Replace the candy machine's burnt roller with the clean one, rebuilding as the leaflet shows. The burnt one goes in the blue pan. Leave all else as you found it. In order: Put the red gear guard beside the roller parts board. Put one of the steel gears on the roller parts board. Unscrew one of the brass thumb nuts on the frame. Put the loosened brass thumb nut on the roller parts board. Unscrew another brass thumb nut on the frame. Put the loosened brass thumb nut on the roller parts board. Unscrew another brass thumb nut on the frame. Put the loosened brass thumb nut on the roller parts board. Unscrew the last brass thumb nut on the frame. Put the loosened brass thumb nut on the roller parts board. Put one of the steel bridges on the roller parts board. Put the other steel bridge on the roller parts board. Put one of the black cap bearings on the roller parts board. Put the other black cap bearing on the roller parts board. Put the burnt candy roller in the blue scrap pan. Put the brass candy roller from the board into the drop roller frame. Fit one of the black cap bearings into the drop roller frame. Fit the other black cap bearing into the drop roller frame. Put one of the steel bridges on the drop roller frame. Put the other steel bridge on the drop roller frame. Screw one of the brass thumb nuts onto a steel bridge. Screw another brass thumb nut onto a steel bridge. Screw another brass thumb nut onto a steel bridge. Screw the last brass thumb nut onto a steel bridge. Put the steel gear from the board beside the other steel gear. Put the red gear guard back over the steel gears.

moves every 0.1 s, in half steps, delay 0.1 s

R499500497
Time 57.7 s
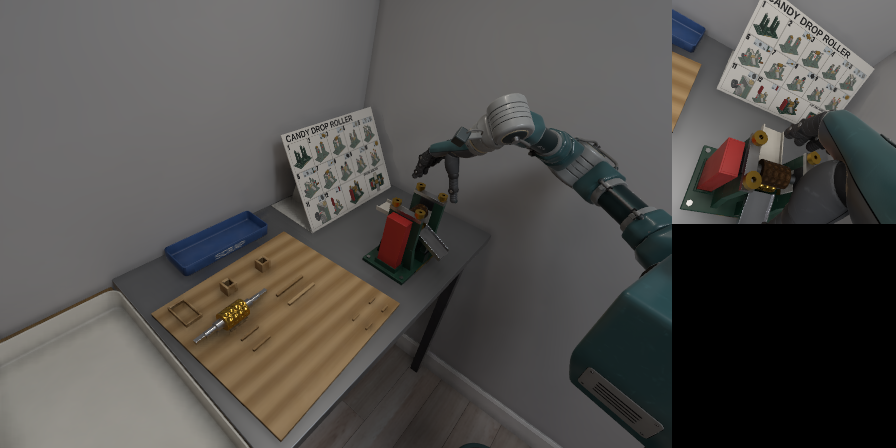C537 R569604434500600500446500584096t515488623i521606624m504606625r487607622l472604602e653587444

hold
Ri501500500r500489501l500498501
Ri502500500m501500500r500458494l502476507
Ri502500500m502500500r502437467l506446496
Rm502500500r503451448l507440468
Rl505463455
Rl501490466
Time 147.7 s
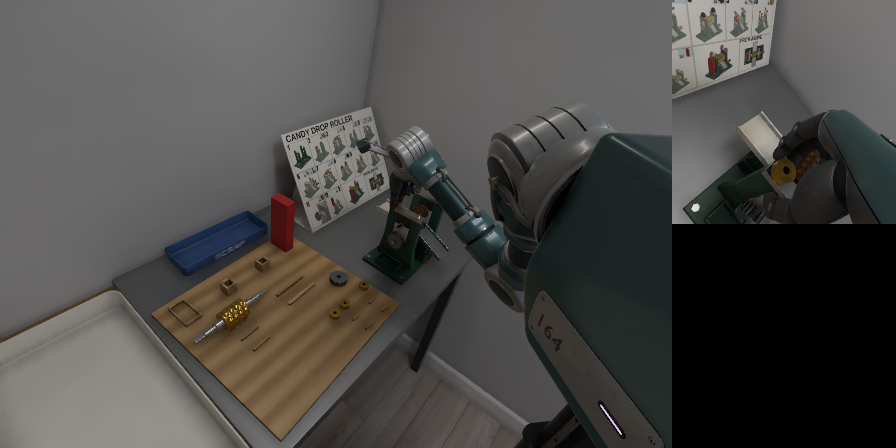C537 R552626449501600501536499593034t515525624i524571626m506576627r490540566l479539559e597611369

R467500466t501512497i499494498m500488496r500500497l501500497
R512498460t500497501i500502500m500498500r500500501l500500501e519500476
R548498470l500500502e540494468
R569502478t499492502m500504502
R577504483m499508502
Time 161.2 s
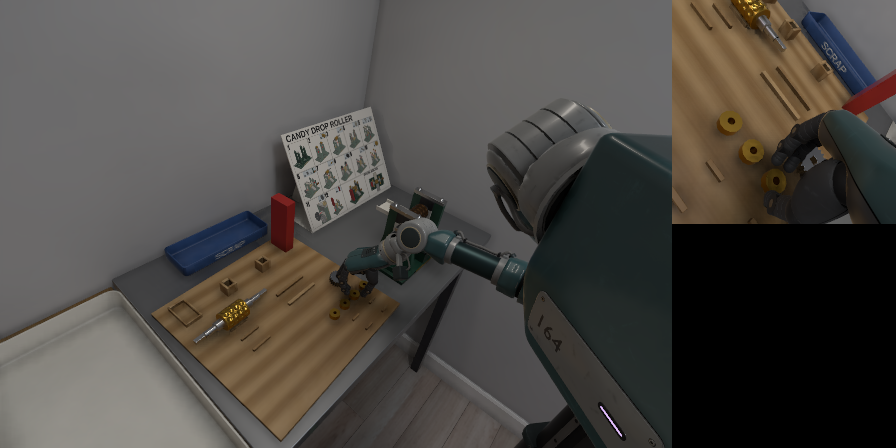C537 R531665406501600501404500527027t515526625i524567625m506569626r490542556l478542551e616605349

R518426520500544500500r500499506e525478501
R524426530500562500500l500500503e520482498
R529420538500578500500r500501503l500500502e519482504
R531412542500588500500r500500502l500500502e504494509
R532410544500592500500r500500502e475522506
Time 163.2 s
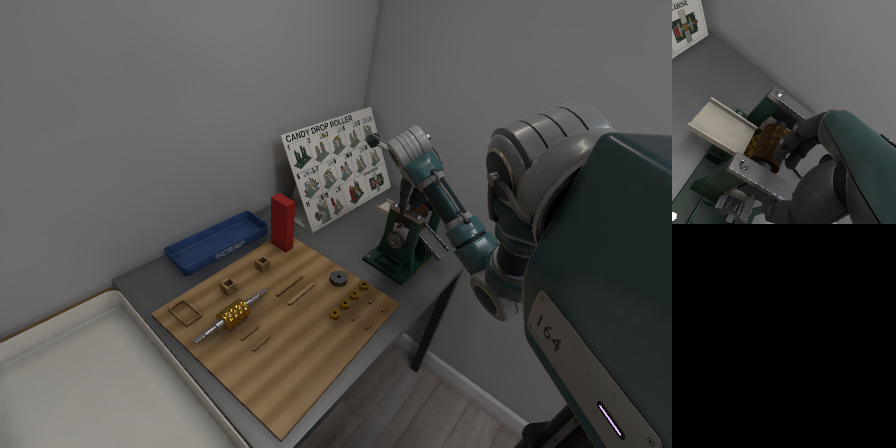C537 R561626445501600501567499574035t515522624i524572625m506572625r490541566l479540559e591615366

R498508499t500502500i500499500m500499500
R498516499t500505500i500496500m500496500
R498518496t500505500
R498514496t500505500i500496500m500496500
Rt500505500i500496500m500496500
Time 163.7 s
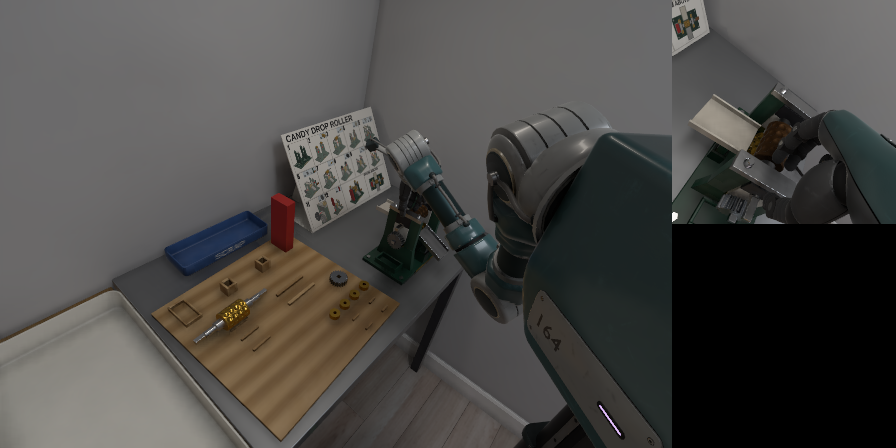C537 R561629445501600501567499574028t515526624i524568625m506569625r490541566l479540559e590615365

Rt500504500i500496500m500496500
R499500497t500504500i500496500m500496500
Rt500504500i500496500m500496500
Rt500500499i500501500m500498500
Rt501507498i499497499m500497499
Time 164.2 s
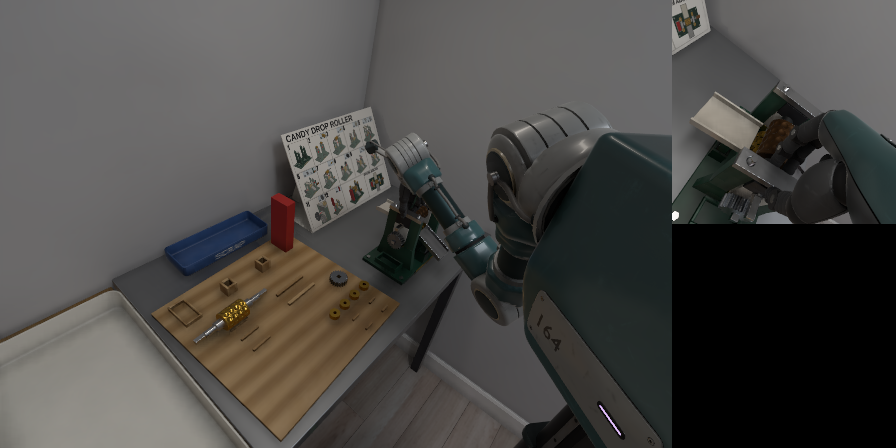C537 R561630445501600501567499574018t515531624i524564625m506564625r490541566l479540559e590616364

Rt501516495i499493498m500494497r500500497l500500498
R499496497t502522493i499490497m500491496l501500497
R499478497t502520493r500500497
R498458496500498500500t502520493i498490497m499490496r500500497l501501498
R489452487500492500500l500500498
R480460472500484500500r500500497l500500498
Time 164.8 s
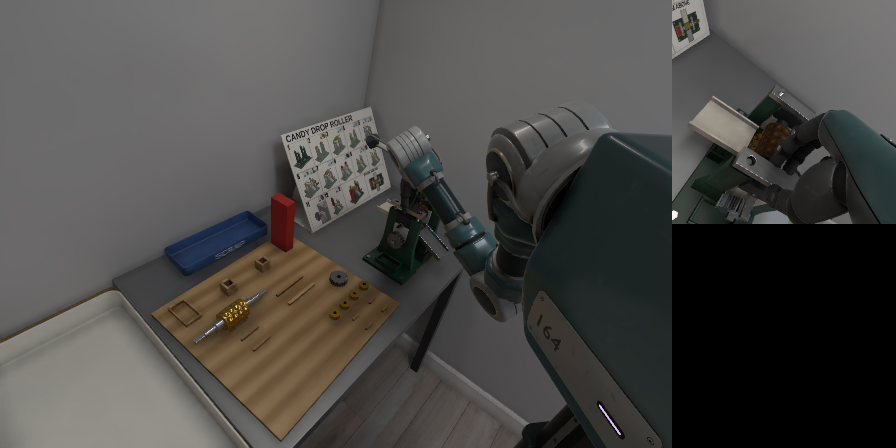C537 R561625444501600501566499575015t515533624i524563625m506563625r490541561l479540556e590615366

R462476447500470500500e517498487
R444492425500458500500r500501497l500501498e526500469
R431506405500446500500e532502454
R422516396500438500500
R421536395500432500500r499501498l500501498
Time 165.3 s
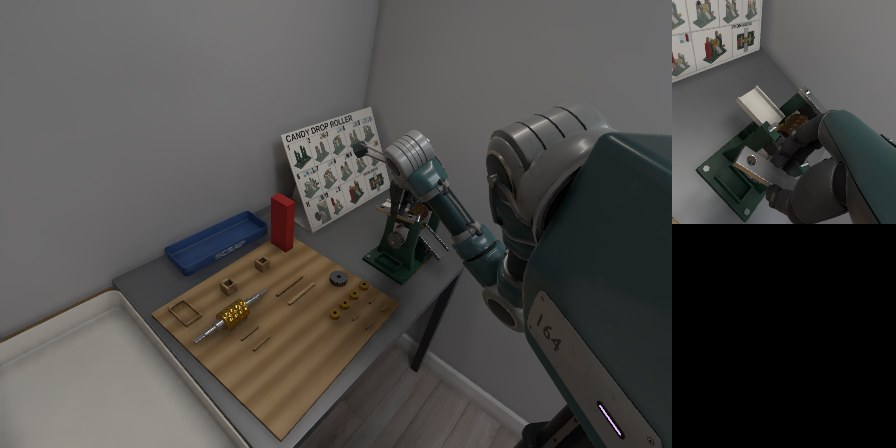C537 R548622428501600501538498592015t515533624i523563625m506563625r490541558l479541553e595615361

R423554398499432502500e552486440
R425566402499434502500e577460480
R429570404499434502500e588434536
R430574407500434500500e577422585
R431576405497434501500e543434596
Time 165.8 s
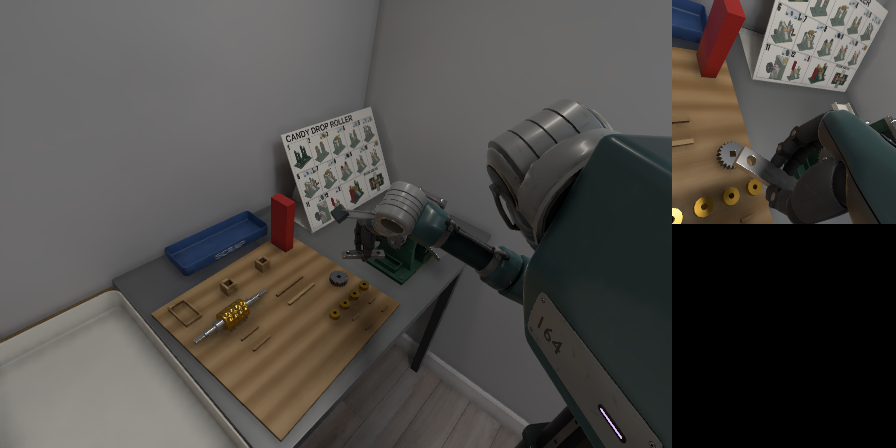C537 R527638402501600502476498597015t515533624i523563625m506563625r490542556l478542551e613604358

R428576402497434501500e509464571
R428574402497434501500e487492546
R432570406499436502500e475506534
R439568419499442502500e469510533
R456572441499458502500e469512521
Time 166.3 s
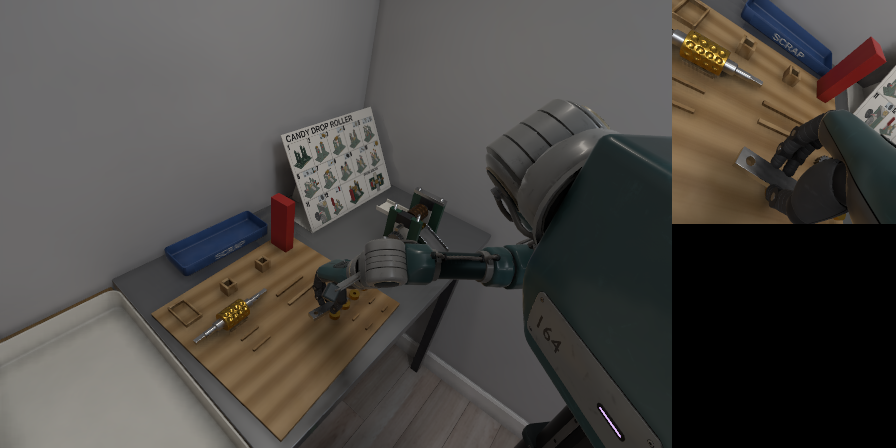C537 R512655381500600501432500573015t515533624i523563625m506563625r490542556l478542551e612601369

R472574465500474500500e474514508
R487564483e485512498
R494546494
R499524497t501520493r500501500
hold
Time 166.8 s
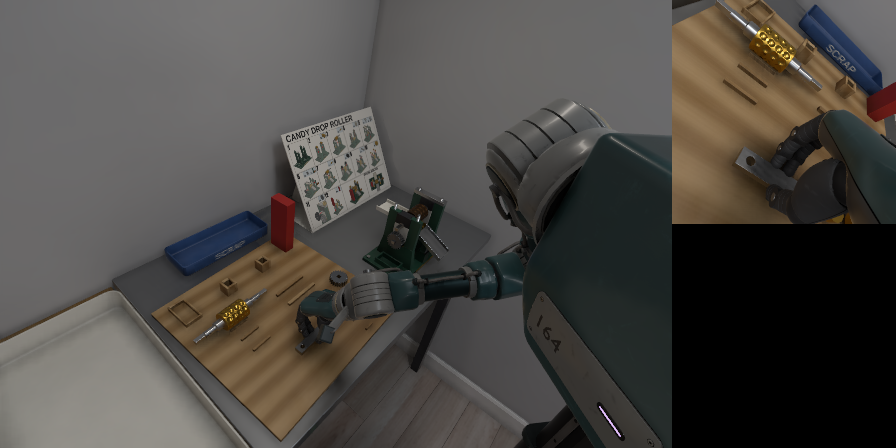C537 R507670374500600501421500562015t515533624i523562625m506562625r490542556l478542551e607605370

hold
R500502500500500500500t501515495i499493498m500493497
Rt500505498i500498499m500498499
Rt500499500i500501500m500501500
R501498498t500499500i500501500m500501500
R501480498t500499500i500502500m500502500
R502458501t500498500i500502500m500502500
R508438510500506500500t500494500i500506500m500506500r500499501l500499501
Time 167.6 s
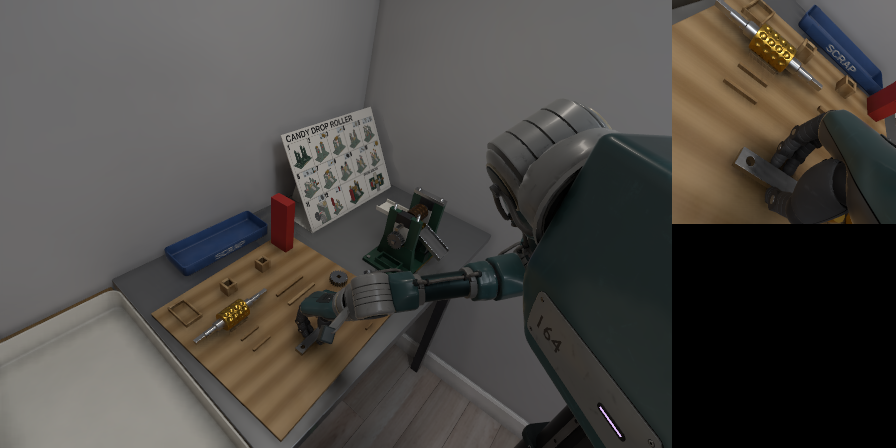C537 R507669374500600501421500562019t515531624i523564625m506564625r490543556l478542551e607604370

R518428520500512500500t500492500i500507500m500507500r500500503
R534430544500524500500r500499504l501498505e531472507
R551436563500536500500t500496500r500498507l501499504e538468499
R562438579500544500500
R567436584500546500500r500499505l501499503
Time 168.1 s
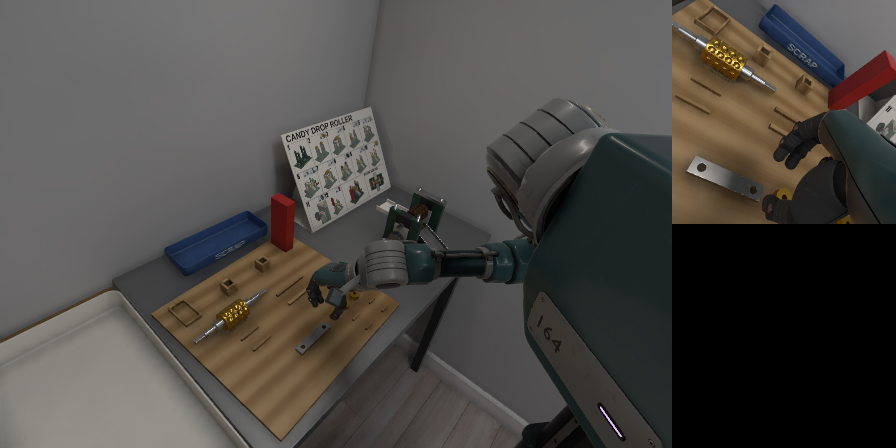C537 R513652383500600501432499573034t515523624i523572625m506572625r490541561l479540555e614599371

R567434586501546498500r500500502
R568434585501548498500r500500502l500499502
R567434586501548498500l500500502e522478499
R567434586501548498500e516480505
R566434588501548498500e507486511
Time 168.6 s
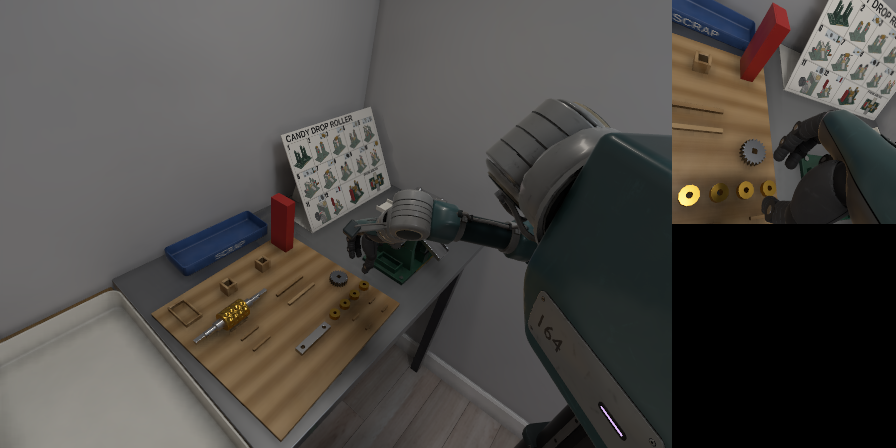C537 R531636404500600500466500594035t515522624i523572625m506572625r490540566l479539559e622592368

R569438588501548498500e504490509
R571450591503548499500e502492513
R574466595503548499500e499494513
R576482599500548500500e488512509
R578492600500548500500e472530504
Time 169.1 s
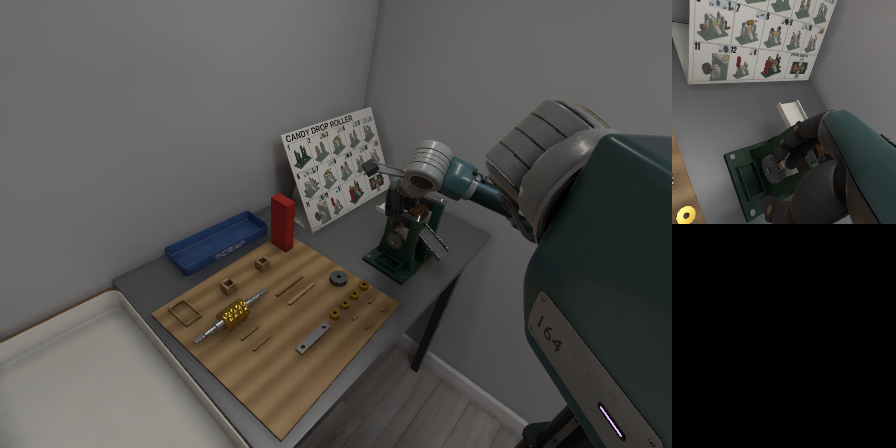C537 R549622427500600501507499600035t515522624i523572625m506572625r490540566l479539560e624589370

R578498600501548498500e468528511
R578500600501548498500e472512528
R576500599501548498500e477498540
R574502595501546498500
R563502582502538497500
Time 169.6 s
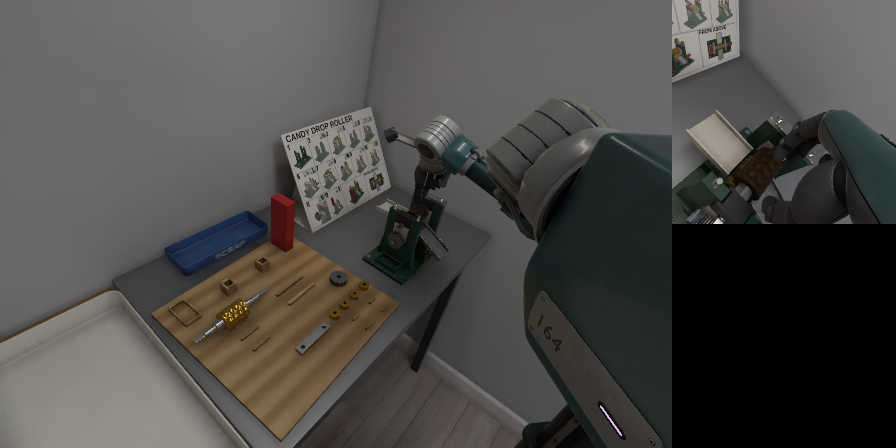C537 R569621453499600500547500588035t515522624i523572625m506572625r490540566l479539560e618593374

R550508565502530497500
R530518539503520499500
R515528518503510499500
R502522504
R499510497
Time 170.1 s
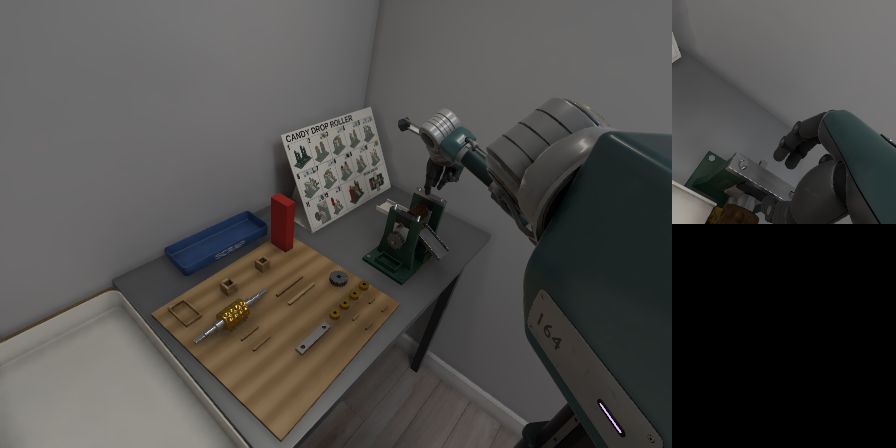C537 R581624467500600501566500575035t515522624i523572625m506572625r490540566l479539560e613593381

hold
hold
hold
R498508499t500505500i500496500m500496500
R498516499
R498518496i500496500m500496500
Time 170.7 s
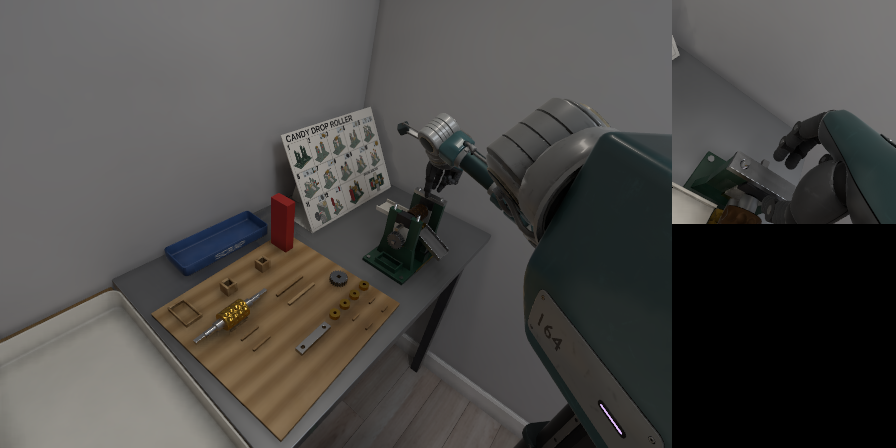C537 R581626467500600501566499575034t515523624i523571625m506571625r490540566l479539560e613593380

R498514496t500504500i500496500m500496500
R498508496t500504500i500496500m500496500
Rt500504500i500496500m500496500
Rt500504500i500496500m500496500
Rt500504500i500496500m500496500
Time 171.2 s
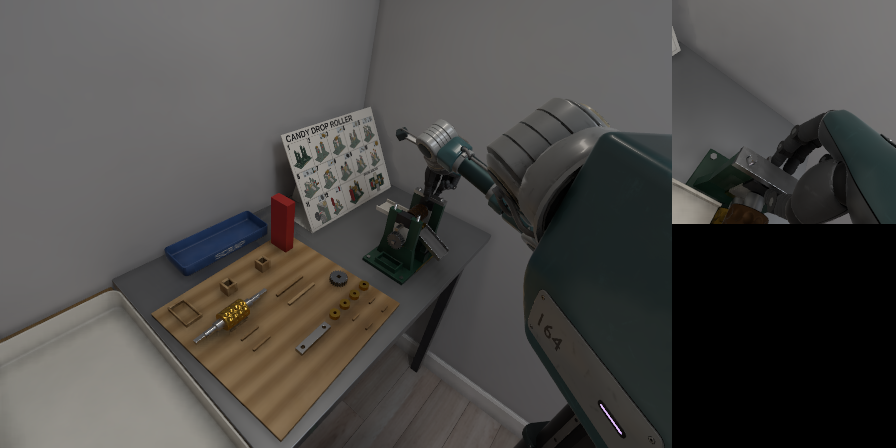C537 R581630467500600501566499575019t515530624i523564625m506564625r490540566l479539560e613594379

Rt500501500i501500500m500501500
Rt501508498i500497499m500497499r500500498l500500499
Rt501516495i499493498m500493497r500500497l501500497
R498496499t502520493i498490497m499490496r500500497
R498480499r500500497l501501497
R498460496t502520493i498489497m499490496r500500497e505484515
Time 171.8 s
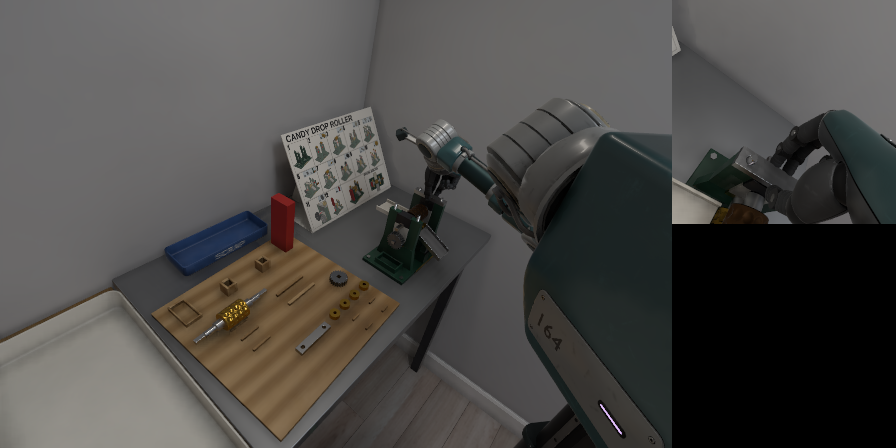C537 R581629467500600501566499575015t515533624i524563625m506563625r490540563l479539557e613594380

R489452487500496500500r500500497l500500498e509482512
R478458475500490500500r500500497l500500498
R456474453500478500500i499489496l500500498
R437490434500470500500r500501497l500501498
R422498416500462500500
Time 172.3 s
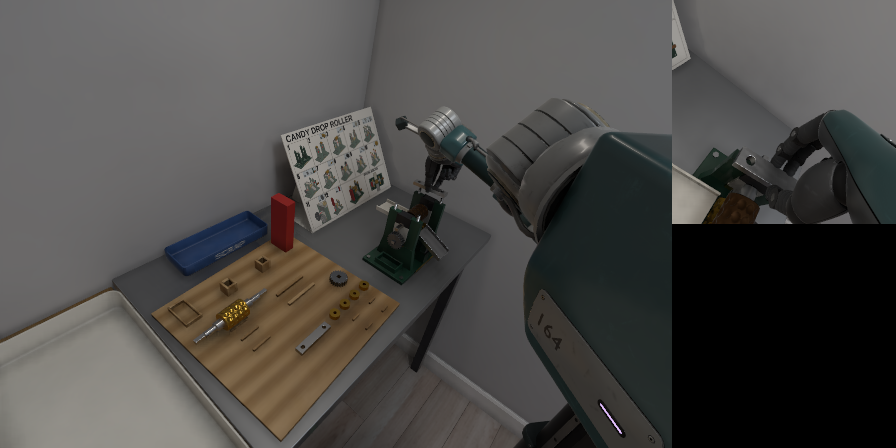C537 R577621463500600501561499579015t515532624i523562626m506562625r490540560l479540554e615592380

R412498408500456500500e512506477
R408498404500454500500m500490496r500501499l500501499e511502481
R407500403500454500500e506500490
R404502403499454502500e499504495
R407508403498452499500r499501499l500501499e496504500
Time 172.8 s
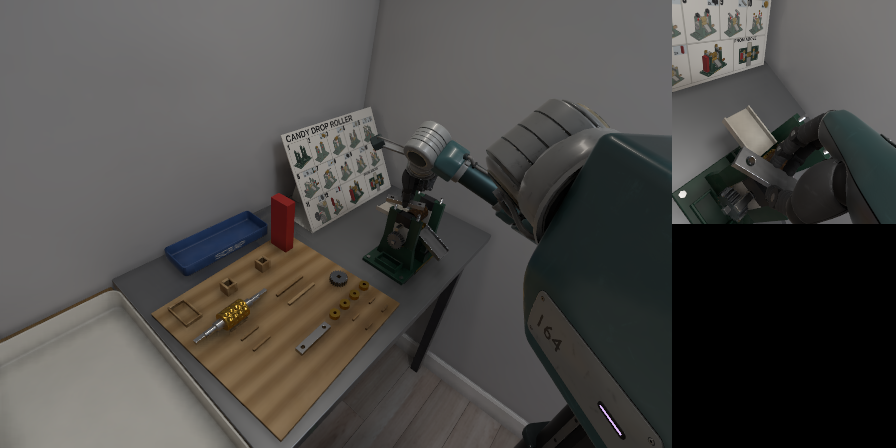C537 R556621441500600502528498596015t515532624i524562625m506562625r490541557l478541552e618594373

R410522405498452499500e493506500
R412538408499452502500e490510497
R413552411499452502500e488512500
R417560413499454502500e485514502
R418562414500454500500e480514507
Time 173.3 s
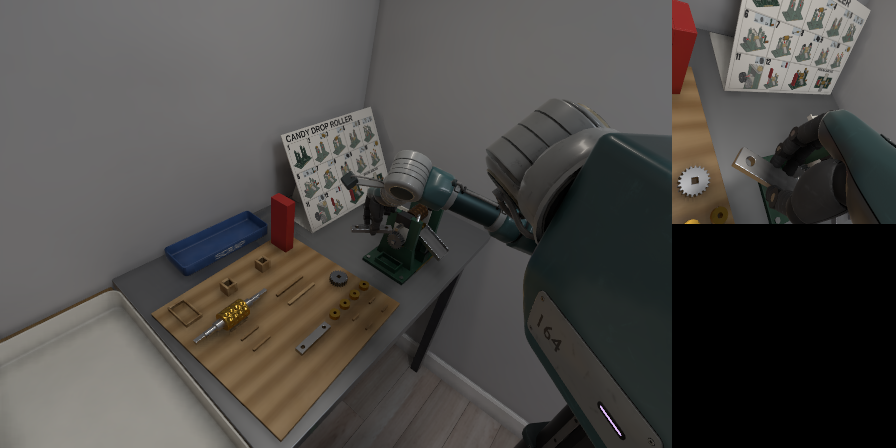C537 R533628418500600501488499599015t515532624i524562625m506562625r490542556l478542551e616596373

R418564414500454500500e473518510
R418564414499452502500
R418566414497454501500
R418564414499454502500
R420564415500454500500e449524519
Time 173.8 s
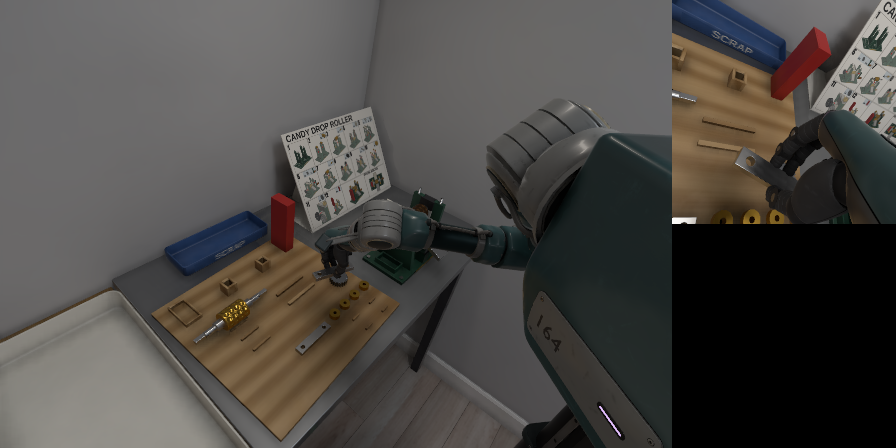C537 R511646395500600501446500584015t515532624i524562625m506562625r490542556l478542551e606602375

R426562421500456500500e448522520
R432562430500460500500e449522516
R451566450499472502500e461520503
R472570469499484502500e475516495
R489560487
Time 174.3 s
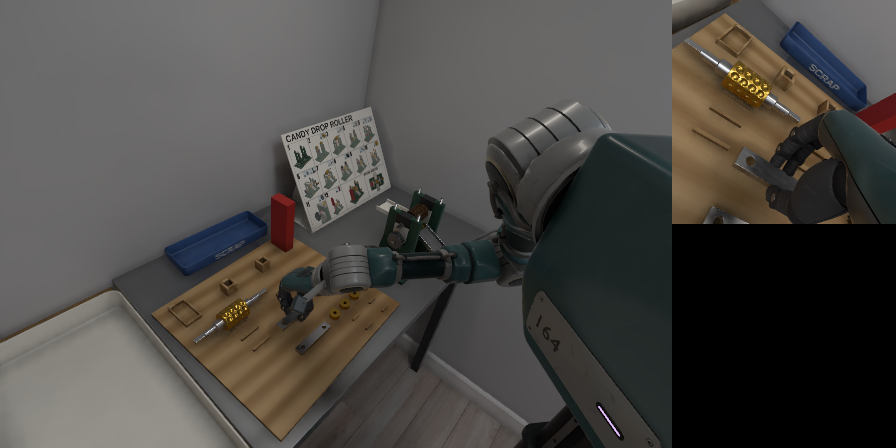C537 R495661380500600501423499564015t515532624i524562625m506562625r490542556l478542551e596607378

R499542495500498500500
R501520498
hold
hold
Rt502515495i499492497m500493497r500501500
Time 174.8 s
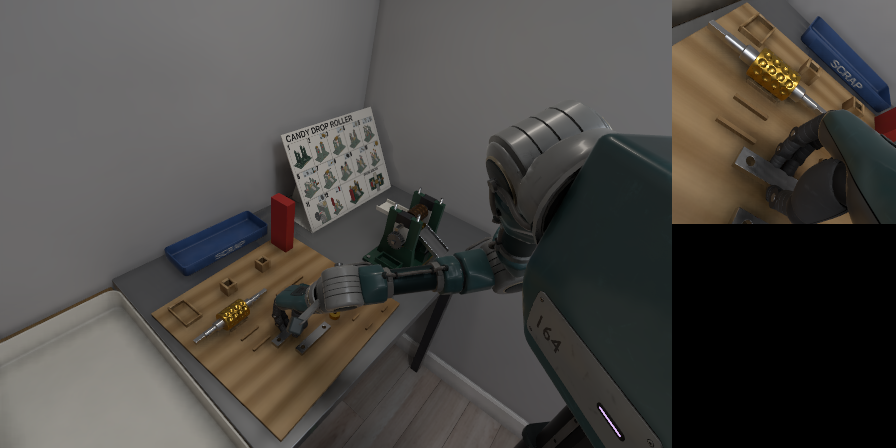C537 R494670378500600501421500562015t515532624i524562625m506562625r490542556l478542551e595609376

R500500500t501505499i499497499m500497499
Rt500499500i500501500m500501500r500499500
R501496498t500499500i500501500m500501500r500499500
R502476497t500498500i500501500m500502500
R503454499t500498500i500502500m500502500
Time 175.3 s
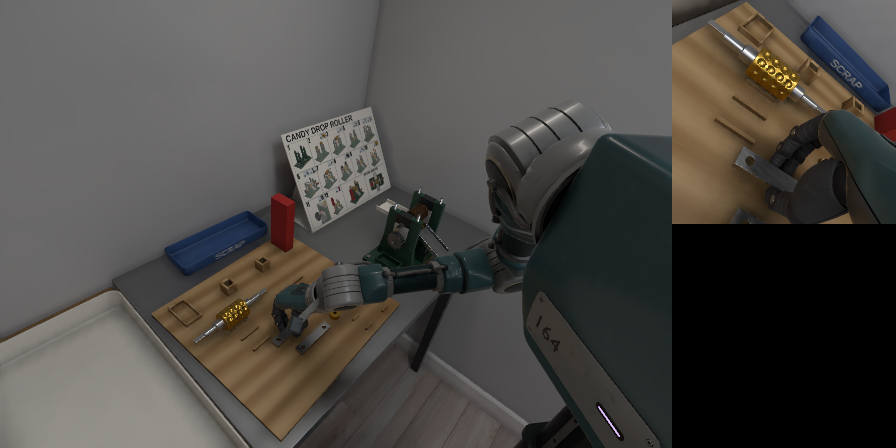C537 R494669378500600501421500562019t515530624i524564625m506564625r490542556l478542551e595609376

R511436509500508500500t500494500i500505500m500505500r500500501l500499501
R523428523500518500500t500493500i500506500m500506500r500498503
R545430545500534500500i500505500r500499506l501498505
R563438563500546500500l501499503e543482486
R578440576500556500500r500500503l501499506e546484478
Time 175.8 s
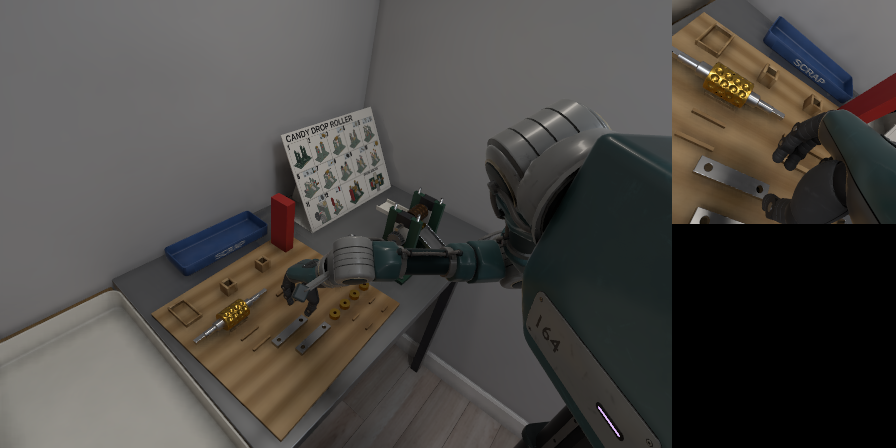C537 R500654385500600500432500574032t515523624i524570625m506571625r490540561l478540554e599607376

R584436582500560500500r500500502e539488477
R585436583501564498500r500500502l500499504e530494476
R584436585501564498500r500500502e521496480
R584434585501564498500r500500502e511498486
R586434586501564498500r500500502e501502494
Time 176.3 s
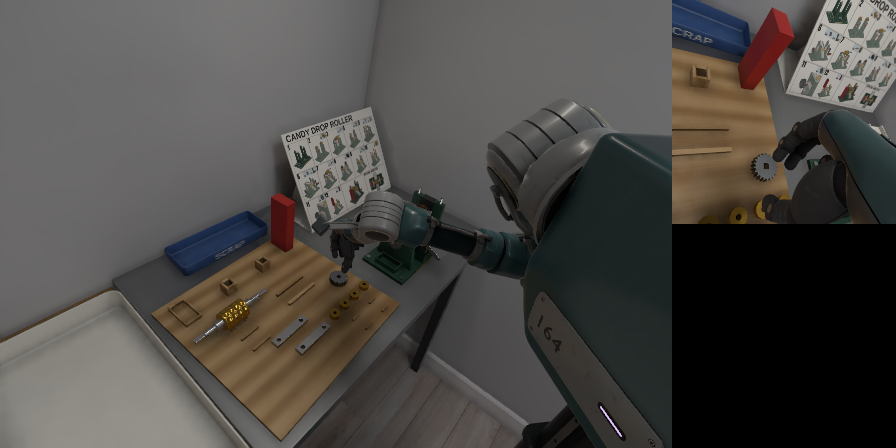C537 R521638405499600500478500598033t515523624i524571625m506571625r490540565l478539560e608603370

R584436585501564498500e492504505
R585438588501564498500
R589448590501564498500
R590464591501564498500
R587482589501560498500e485500521
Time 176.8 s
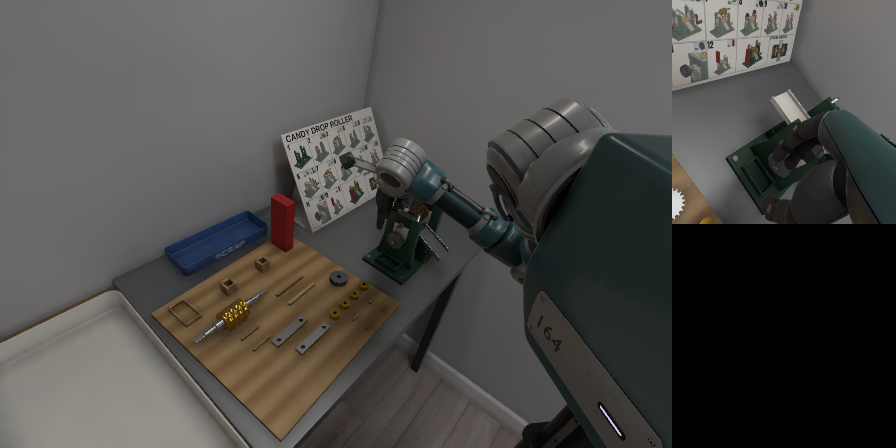C537 R546622430500600501538500593033t515523624i524571625m506571625r490540566l478539560e606605371

R581494583501554498500e486496524
R565508567501544498500e490498517
R545520545501532498500
R523534523501518498500
R508542510
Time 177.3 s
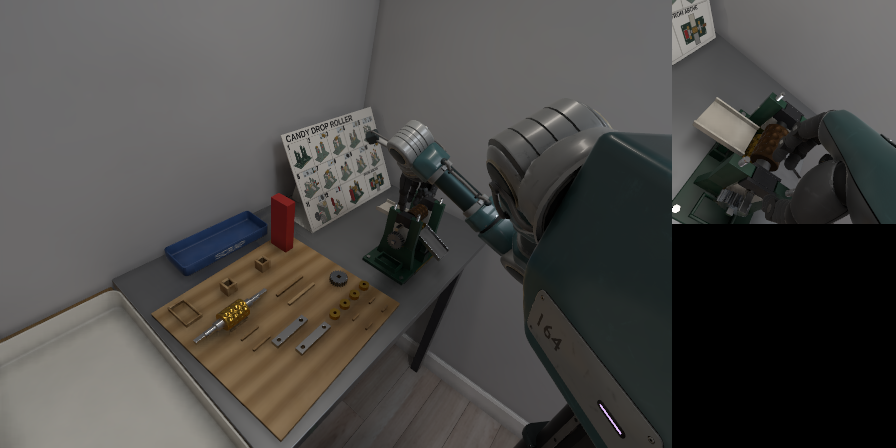C537 R560624444500600500566500575033t515523624i524571625m506571625r490540566l478539560e604604374

R500532500
hold
hold
hold
R499510497t500505500i500495500m500495500
R499518497
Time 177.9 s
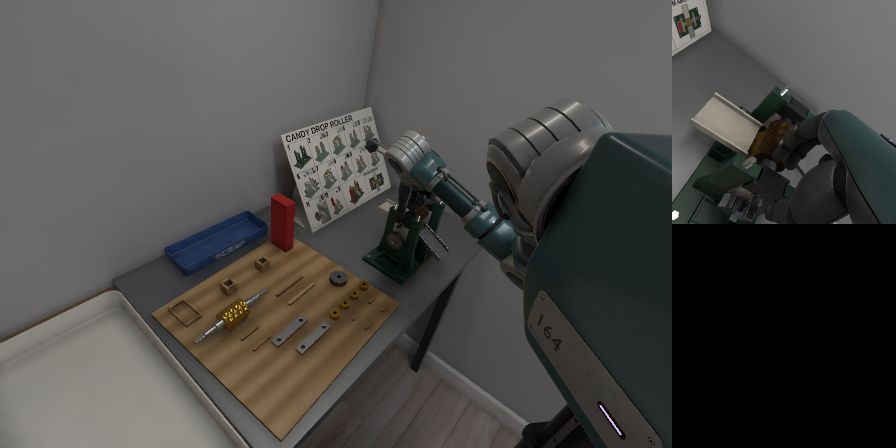C537 R561629445500600501567499575033t515523624i524571625m506571625r490540566l478539560e604606372

R499522497t500505500i500495500m500495500
R498516499t500504500i500495500m500495500
R498510496t500504500i500495500m500495500
R498504496t500499500i500495500m500499500
Rt500507498i499497499m500497498r500500499l501500499
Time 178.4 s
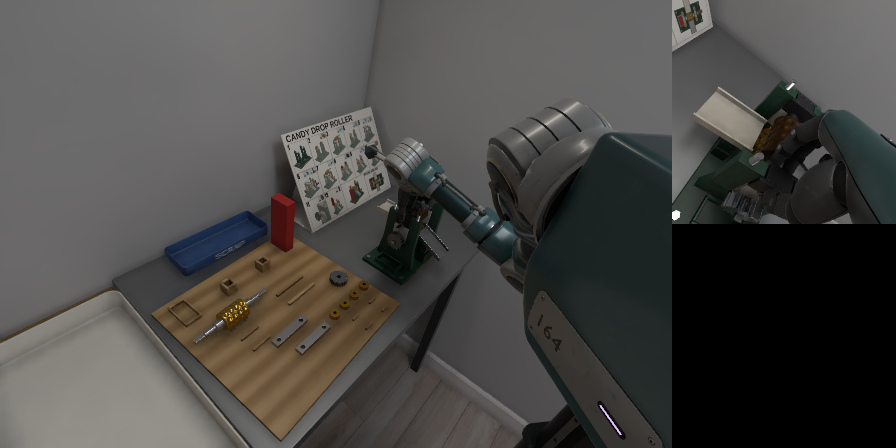C537 R561633445501600501567499575020t515528625i524564626m506564626r490540566l478539560e604607370

Rt501515495i498493497m499493496r500500497l501500497
Rt502522493i498491496m499490496
R499496497i499490497r500500497l501500497
R499480497r500500497l501501497
R499460497e502490520
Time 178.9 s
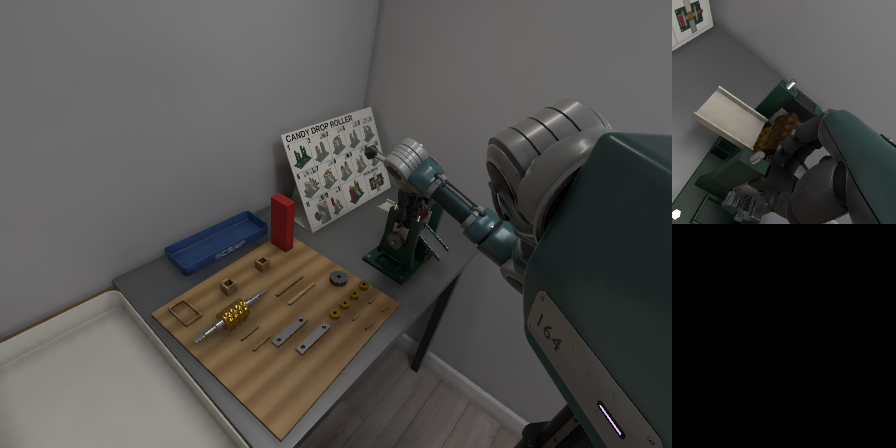C537 R561633445500600501567499575018t515531624i524563625m506563625r490540562l479539556e604607370

R499442497r500500497l500500498e501484529
R498434496l500500498e498484531
R487440490500492500500r500501497l500500498e496488526
R476454481500484500500e500490519
R458474466500470500500r500501498l500501499
